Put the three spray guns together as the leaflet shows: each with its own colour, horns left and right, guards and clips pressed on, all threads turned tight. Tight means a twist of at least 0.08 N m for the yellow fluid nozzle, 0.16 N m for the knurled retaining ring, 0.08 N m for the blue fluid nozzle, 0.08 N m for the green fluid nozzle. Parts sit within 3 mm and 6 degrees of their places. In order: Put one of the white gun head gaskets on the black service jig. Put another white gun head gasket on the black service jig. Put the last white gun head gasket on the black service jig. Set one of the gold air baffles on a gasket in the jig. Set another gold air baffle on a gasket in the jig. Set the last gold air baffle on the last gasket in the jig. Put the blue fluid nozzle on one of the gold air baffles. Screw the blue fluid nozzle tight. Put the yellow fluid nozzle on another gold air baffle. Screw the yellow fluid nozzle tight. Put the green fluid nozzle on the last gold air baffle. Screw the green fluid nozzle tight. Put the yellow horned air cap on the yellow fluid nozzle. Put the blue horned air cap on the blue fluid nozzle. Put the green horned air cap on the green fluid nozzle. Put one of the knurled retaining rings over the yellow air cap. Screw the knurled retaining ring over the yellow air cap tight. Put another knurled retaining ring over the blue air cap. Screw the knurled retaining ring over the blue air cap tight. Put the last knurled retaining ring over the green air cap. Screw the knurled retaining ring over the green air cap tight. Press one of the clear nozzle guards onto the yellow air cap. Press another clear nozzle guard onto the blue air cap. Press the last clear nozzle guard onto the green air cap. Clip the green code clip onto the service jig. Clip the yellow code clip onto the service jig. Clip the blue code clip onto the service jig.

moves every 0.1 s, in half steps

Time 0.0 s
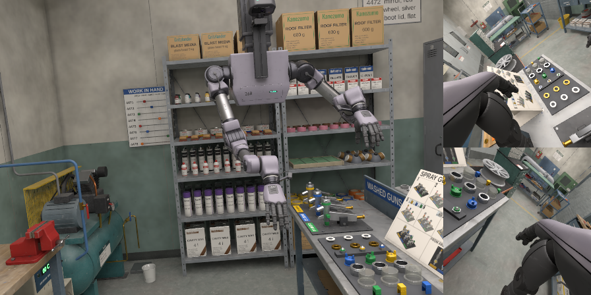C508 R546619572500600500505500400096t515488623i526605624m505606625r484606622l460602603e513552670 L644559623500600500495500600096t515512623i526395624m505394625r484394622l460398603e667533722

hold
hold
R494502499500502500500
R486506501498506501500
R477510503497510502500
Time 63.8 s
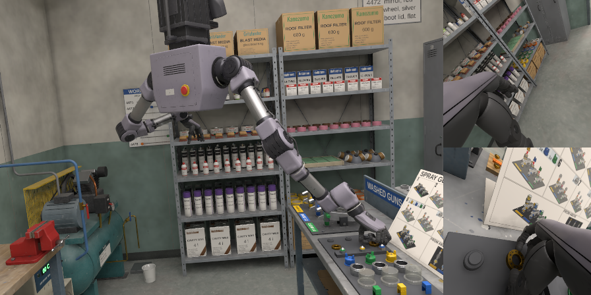C508 R630648569498600501587502451018t516523608i523567609m505543574r489540566l473538559e547547574 L457559773500600500439500421096t515512623i526395624m505394625r484394622l460398603e374533712

Rt501508498i500493497
R500496500m500500497r500500497
R500490500t500508498i499492497m500500497r500500497l500500498
R500480500m500500497l500500498
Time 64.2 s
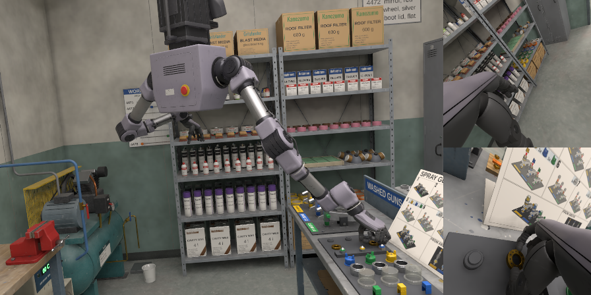C508 R630647569498600501587502451015t515525608i523567609m505543570r489540561l473538556e547546572 L456559773500600500439500421096t515512623i526395624m505394625r484394622l460398603e374533712

R500472503m500500497r500500497l500500498
R496462518m500500497r500501497l500500498
R491454537
R488448555t502507498m500500497r500501498l500501498
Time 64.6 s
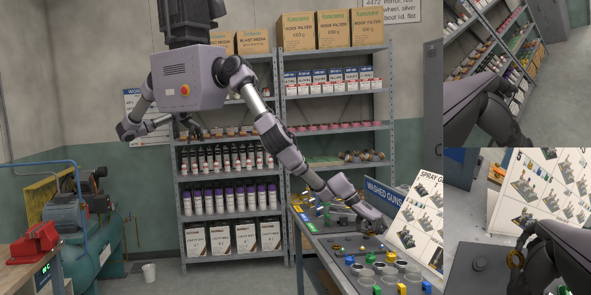C508 R629638574498600501587502451015t514525608i523567609m505543566r488541558l473538554e545542564 L457559773500600500439500421096t515512623i526395624m505394625r484394622l460398603e374533712

R483444569
R482444578m500501498r500501498l500501498
R478444586
R476444593
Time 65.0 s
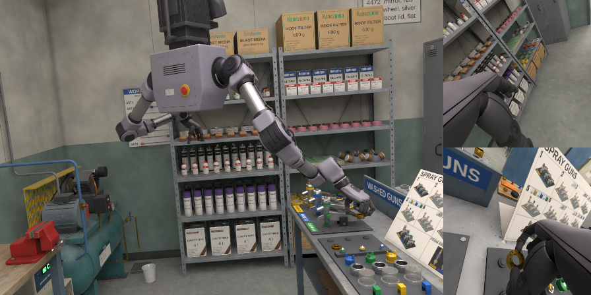C508 R624625592498600501587502451016t515525608i523567609m505544564r488542556l473539552e544539560 L456559773500600500439500421096t515512623i526395624m505394625r484394622l460398603e374533712

R475448594m500501499r500501499l500501499
R474452597
R471456596
R469460600
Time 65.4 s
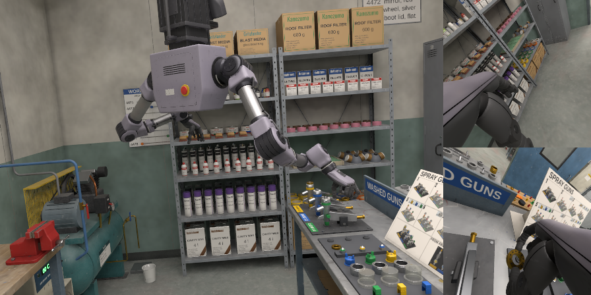C508 R618615613498600501587502451016t515525608i523567609m505545563r488543555l472540551e540545567 L456559773500600500439500421096t515512623i526395624m505394625r484394622l460398603e374534712

R469468600
R469474600
R466478603
R466486603
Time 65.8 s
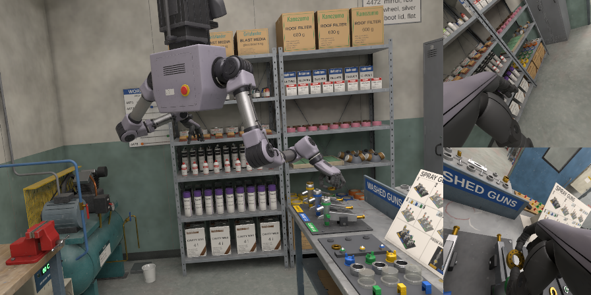C508 R611609635498600501587502451016t515525608i523567609m505545563r488543555l472540551e532557586 L456559773500600500439500421096t515512623i526395624m505394625r484394622l460398603e374534712

R468492599
R470496592
R473500579
R476506567
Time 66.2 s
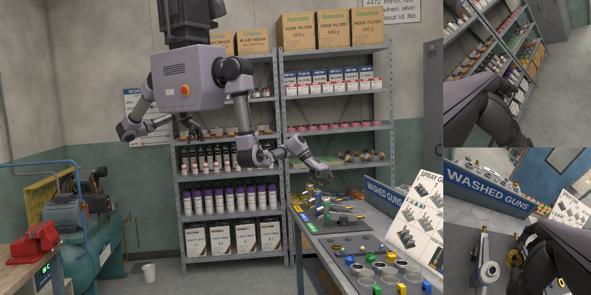C508 R604609654498600501587502451016t515525608i523567609m505545563r488543555l472540551e524562608 L456559773500600500439500421096t515512623i526395624m505394625r484394622l460398603e374534712

R482514552
R491522530
R497524510501500502500
R500518497
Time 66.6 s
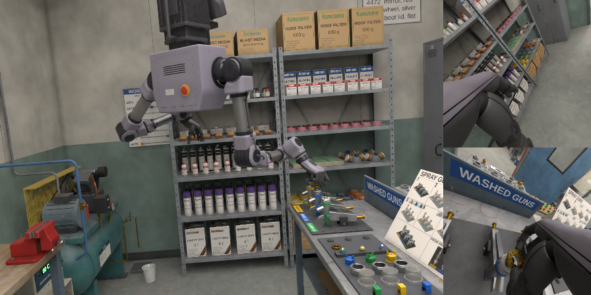C508 R602613659497600501587503451016t515525608i523567609m505545563r488543555l472540551e521562615 L456559773500600500439500421096t515512623i526395624m505394625r484394622l460398603e374533712

hold
hold
hold
R501502502
R501506502499500498500
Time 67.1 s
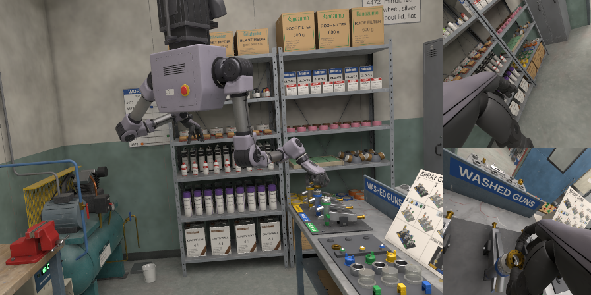C508 R602614659497600502587503451016t515525608i523567609m505545563r488543555l472540551e522562615 L456559773500600500439500421096t515512623i526395624m505394625r484394622l460398603e374533712

R500508503
R498510501
R500510500
R502510499
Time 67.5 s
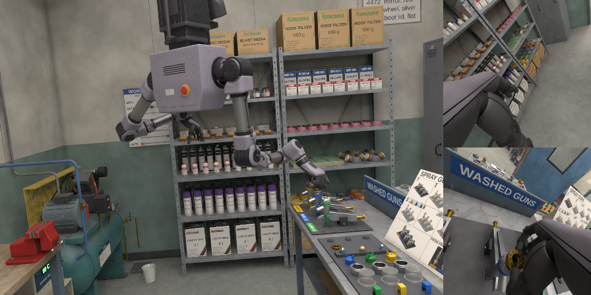C508 R602616660498600501587502451016t515525608i523567609m505545563r488543555l472540551e521562615 L456559773500600500439500421096t515512623i526395624m505394625r484394622l460398603e374533712

R500510500
R500510500
R500510500
R500498500
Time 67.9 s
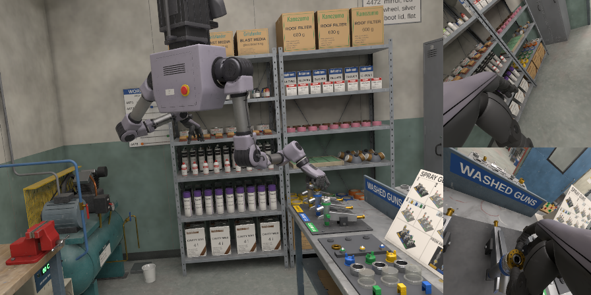C508 R603617660498600501587502451016t515525608i523566608m505545563r488543555l472540551e522562615 L457559773500600500439500421096t515512623i526395624m505394625r484394622l460398603e374533712

hold
hold
hold
hold
hold
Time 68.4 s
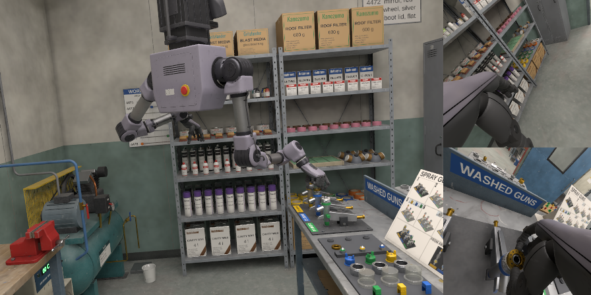C508 R602617660498600501587502451016t515525608i523566609m505545563r488543555l472540551e522562615 L457559773500600500439500421096t515512623i526395624m505394625r484394622l460398603e374533712

R500502500t501505499i499495499
Rt500501500i500499500
R500502500t500499500i500501500
hold
R499500498t500499500
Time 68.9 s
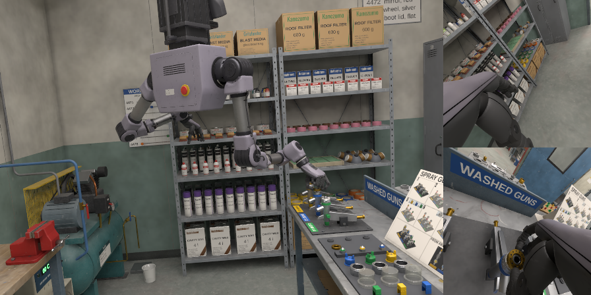C508 R602617660498600501587502451018t515524608i523568609m505545563r488543555l472540551e522562615 L456559773500600500439500421096t515512623i526395624m505394625r484394622l460398603e374533712

R499494498t500498500i500501500
R500486500t500496500i500504500
R501478502t501491501i501509500m500499504r500498504l500499503
R501468502t501494500i501507500m500500506r500499505l501498505
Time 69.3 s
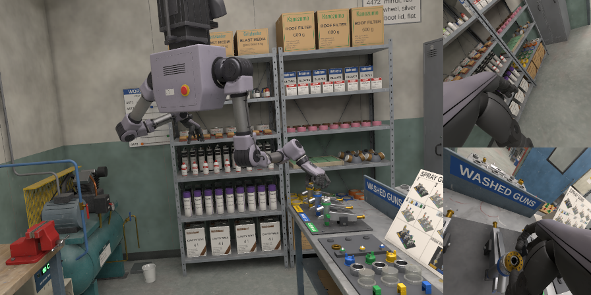C508 R602614660498600501587502451024t515519608i523572609m505545564r488542556l472540551e522562615 L457559773500600500439500421096t515512623i526395624m505394625r484394622l460398603e374533712

R499460496m500500506r500500506l501498506
R497464477m500500506r500499506l500499505
R496476452m500499505r500499505
R493490424m500499504r500498504l500500502
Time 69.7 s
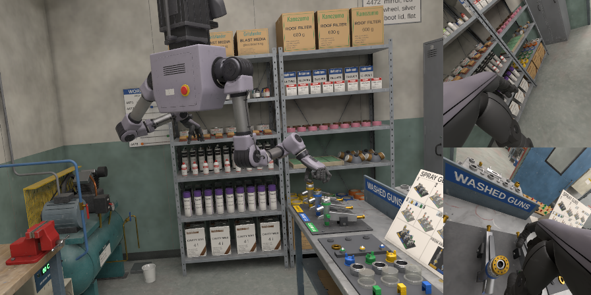C508 R602607655498600501587502451029t515516608i524576609m505544572r489541564l473538558e521562610 L457559773500600500439500421096t515512623i526395624m505394625r484394622l460398603e374533712

R493500404
R490512393l500500501
R490520391
R490528393
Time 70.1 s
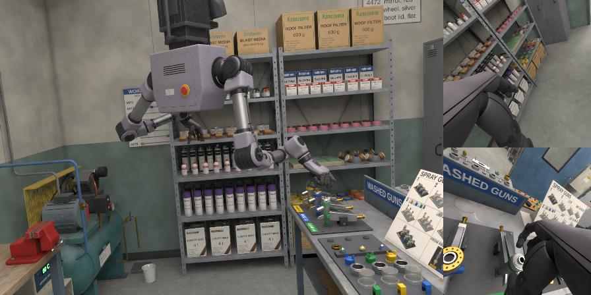C508 R600609632498600501587502451029t515516608i524576609m505544574r489540566l473538559e521558585 L457559773500600500439500421096t515512623i526395624m505394625r484394622l460398603e374533713

R491532395
R491534398
R492536397
R491538395
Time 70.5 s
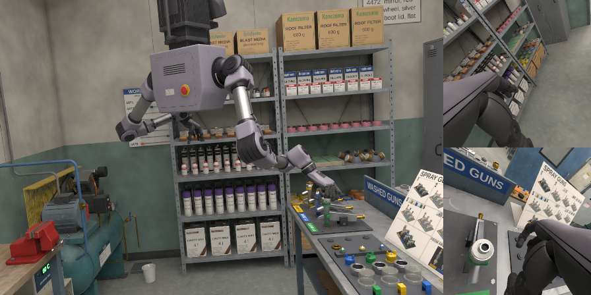C508 R598617609498600501587502451029t515516608i524576609m505544574r489540566l473538559e524546562 L457559773500600500439500421096t515512623i526395624m505394625r484394622l460398603e374533713

R491538398
R492540399
R492544397
R492544399
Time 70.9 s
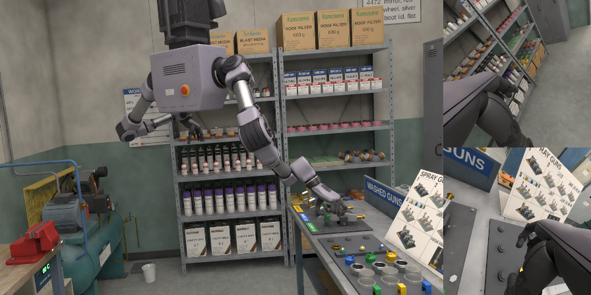C508 R597626587498600501587502451029t515516608i524576609m505544574r489540566l473538559e526534549 L457559773500600500439500421096t515512623i526395624m505394625r484394622l460398603e374533713

R490546403
R491546421
R495544442
R498538468
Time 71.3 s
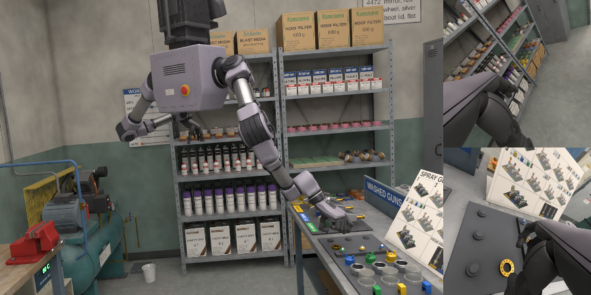C508 R595636569498600501587503451029t515516608i524576609m505544574r489540566l473538559e525531547 L456559773500600500439500421096t515512623i526395624m505394625r484394622l460398603e374533712

R498530491
R498516501
hold
hold
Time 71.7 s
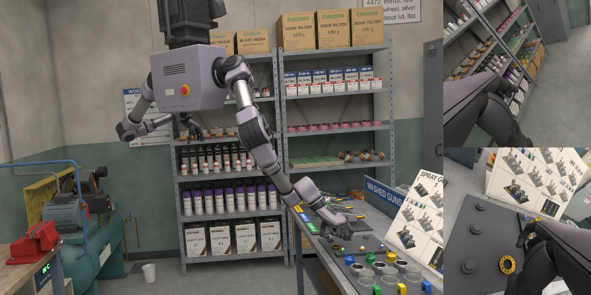C508 R595640568498600501587502451029t515516608i524576609m505544574r489540566l473538559e524534549 L456559773500600500439500421096t515512623i526395624m505394625r484394622l460398603e374533712

hold
R501516502t500501500i500499500
R501530502t500502500i500498500
R500534503t500501500i500499500
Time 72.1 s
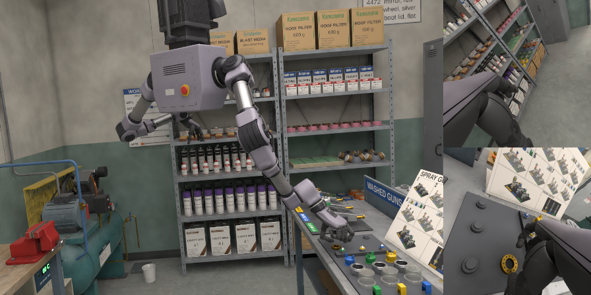C508 R595643568498600501587502451028t515516608i524575609m505544574r489540566l473538559e524537552 L457559773500600500439500421096t515512623i526395624m505394625r484394622l460398603e374533712

R500528500500498500500
R499524498
R500516500
R500508500
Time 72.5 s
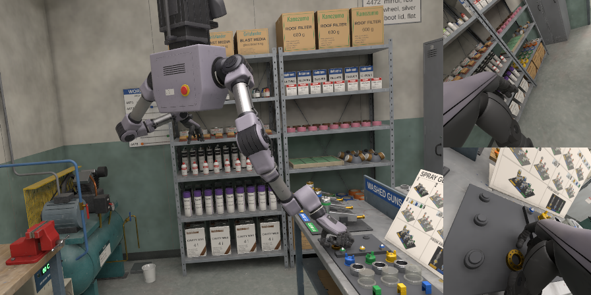C508 R595648568498600501588502452027t515517608i523575609m505544574r489540566l473538559e524540556 L456559773500600500439500421096t515512623i526395624m505394625r484394622l460398603e374533712

Ri500501501
hold
Ri500502502
Rt500503500i500500501
Rt500506500i500496501
Rt500506500
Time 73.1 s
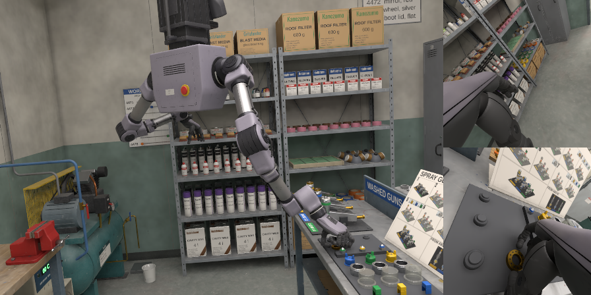C508 R595648568498600501588502452024t515519608i523574609m505544574r489540566l473538559e523541556 L457559773500600500439500421096t515512623i526395624m505394625r484394622l460398603e374533712

Ri500496501
Rt500503500i500496500
Ri500495500
hold
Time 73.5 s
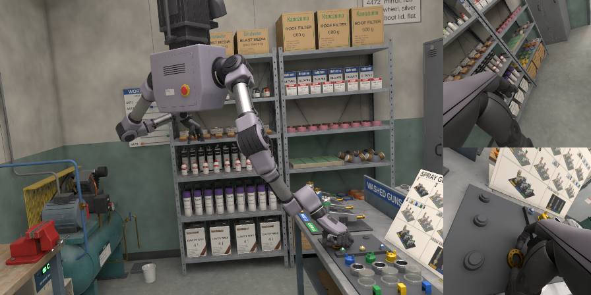C508 R595648568498600501588502452018t516524608i523570609m505544574r489540566l473538559e524541556 L457559773500600500439500421096t515512623i526395624m505394625r484394622l460398603e374533712

Rt500502500i500496501
Rt500499500i500499500
Rt501503499i500496499m500500498r500501498l500500498
Rt501506498i500493497m500500497r500500497
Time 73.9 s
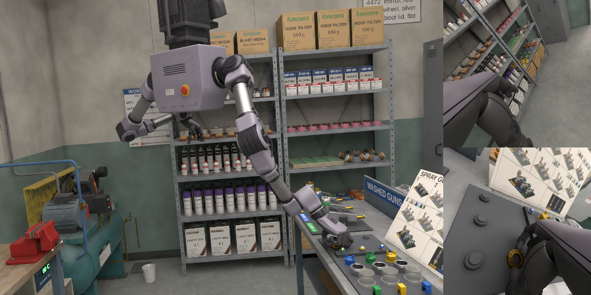C508 R595648568498600501588502452017t516524608i523568609m505544573r489540565l473538558e524541556 L457559773500600500439500421096t515512623i526395624m505394625r484394622l460398603e374533712

Rm500500497r500500497l500500497
Rt500508498i499492498m500500497r500500497
R498498501m500500497r500500497l500500498
R498490501m500500497r500500497l500500498
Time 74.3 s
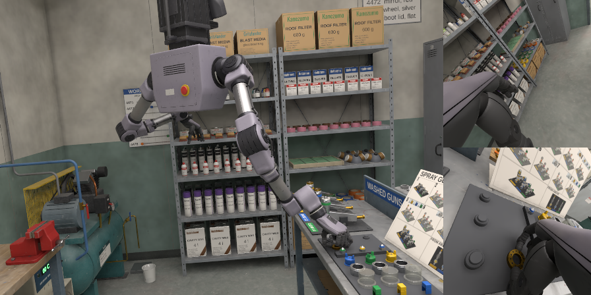C508 R595648568498600501588502452015t515526608i523567609m505544569r489540561l473538556e523541556 L457559773500600500439500421096t515512623i526395624m505394625r484394622l460398603e374533712

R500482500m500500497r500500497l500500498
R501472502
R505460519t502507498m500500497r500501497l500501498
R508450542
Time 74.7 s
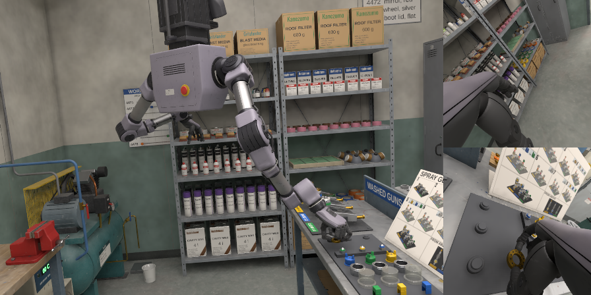C508 R596641571498600501588502452015t515526608i523567610m505544565r488541558l473538553e524537551 L456559773500600500439500421096t515512623i526395624m505394625r484394622l460398603e374533712

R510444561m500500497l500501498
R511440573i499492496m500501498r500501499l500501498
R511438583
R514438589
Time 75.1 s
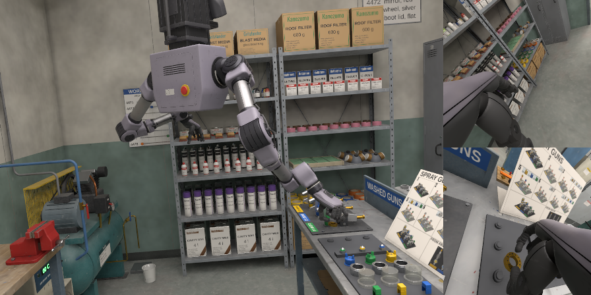C508 R598627587498600501588502452009t516529607i522562607m505545563r488542556l472539551e526535550 L456559773500600500439500421096t515512623i526395624m505394625r484394622l460398603e374533712

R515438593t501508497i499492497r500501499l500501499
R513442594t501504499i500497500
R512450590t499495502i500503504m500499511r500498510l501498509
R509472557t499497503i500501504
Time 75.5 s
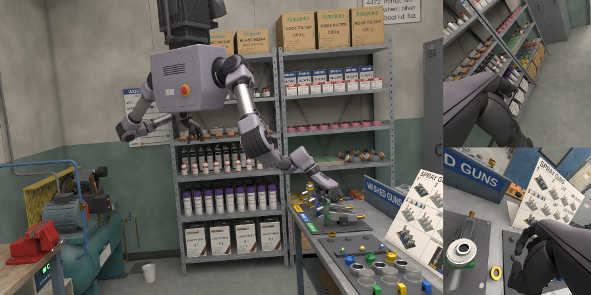C508 R600616607498600501588502452005t516531607i522560608m505543569r489540561l473538555e527542558 L456559773500600500439500421096t515512623i526395624m505394625r484394622l460398603e374534712

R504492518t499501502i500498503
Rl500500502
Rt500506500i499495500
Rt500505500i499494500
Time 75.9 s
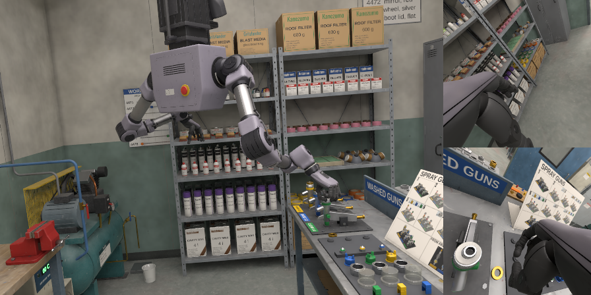C508 R601615607498600501588502452000t515535608i522556610m505544574r489540566l473538560e527544560 L457559773500600500439500421096t515512623i526395624m505394625r484394622l460398603e374533712

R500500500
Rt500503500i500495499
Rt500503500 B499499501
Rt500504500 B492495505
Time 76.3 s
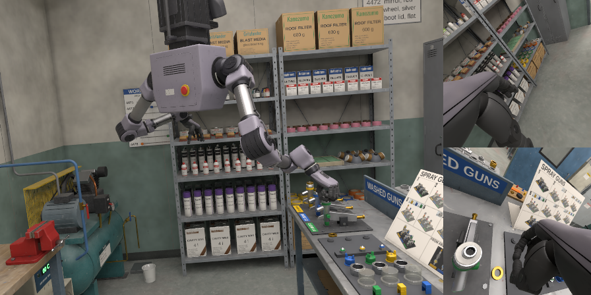C508 R601615607498600501588502452000t515539609i521551609m505544574r489540566l473538560e527543560 L456559772500600500439500421096t515512623i526395624m505394625r484394622l460398603e374533712

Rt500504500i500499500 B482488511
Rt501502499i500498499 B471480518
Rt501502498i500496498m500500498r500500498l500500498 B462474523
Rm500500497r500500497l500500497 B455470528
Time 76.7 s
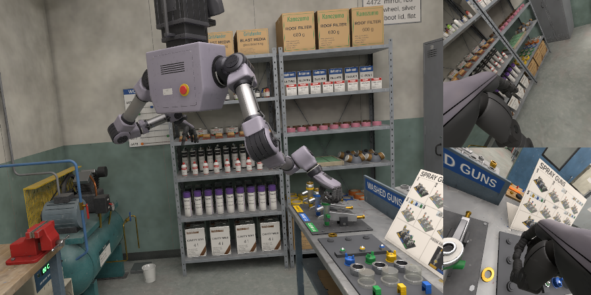C508 R601615599498600501590502458000t515540608i521550609m505544573r489540565l473538559e530544549 L447559755500600500444500417096t515512623i526395624m505394625r484394622l460398603e369533694

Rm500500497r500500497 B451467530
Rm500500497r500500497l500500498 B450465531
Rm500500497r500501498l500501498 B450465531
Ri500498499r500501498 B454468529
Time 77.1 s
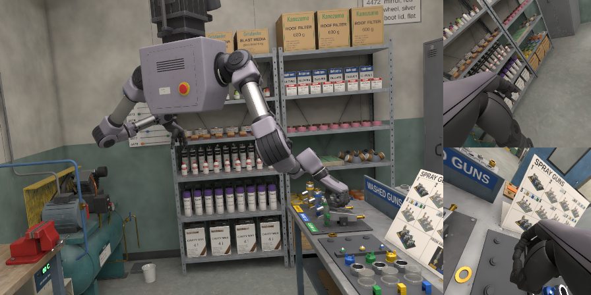C508 R604615585498600501594502466000t515540608i521549609m505544569r489541561l473538556e537544529 L436559726500600500452500412096t515512623i526395624m505394625r484394622l460398603e364533658

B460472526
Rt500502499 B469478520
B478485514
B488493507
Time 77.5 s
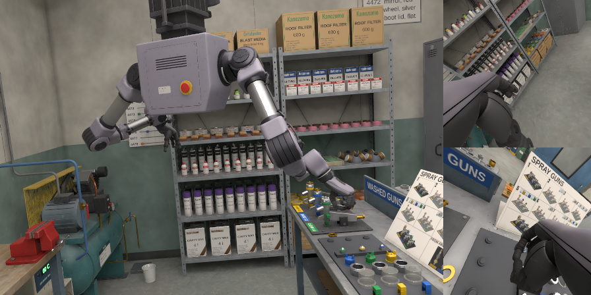C508 R606615577498600501596502472000t515540608i521550609m505544568r488541561l473539555e543544516 L430559708500600500457500410096t515512623i526395624m505394625r484394622l460398603e362533633

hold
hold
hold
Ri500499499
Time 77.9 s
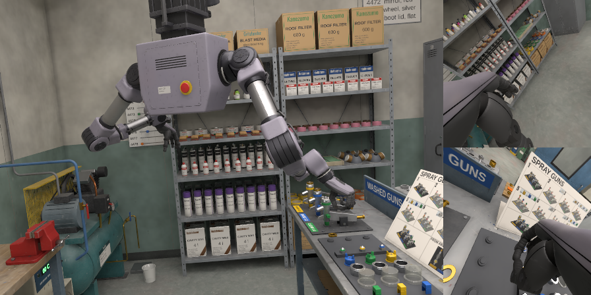C508 R606615577498600501596502472000t515540608i521550609m505544568r488541561l473539555e544543515 L430559709500600500457500410096t515512623i526395624m505394625r484394622l460398603e362533632

hold
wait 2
R500504500i500498499 L500506500
R500518500e500518500 L500518500e500518500
R500534500e502536499 L500534500e497532502
